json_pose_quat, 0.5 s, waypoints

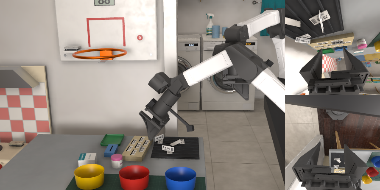R 267 -59 200, -4 -2 -100, -3 100 -2, 75. L 612 128 78, 61 -8 -79, 14 99 0, 66. Camera 335 1395 603, 23 -93 -27, -97 -24 -3
{"right": {"position": [0.267, -0.059, 0.200], "rotation": [0.018, 0.013, -1.000, 0.009], "gripper": 0.075}, "left": {"position": [0.612, 0.128, 0.078], "rotation": [0.323, 0.064, 0.944, -0.023], "gripper": 0.066}}

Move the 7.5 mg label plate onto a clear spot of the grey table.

{"left": {"position": [0.556, 0.116, 0.046], "rotation": [0.247, 0.122, 0.961, -0.030]}}
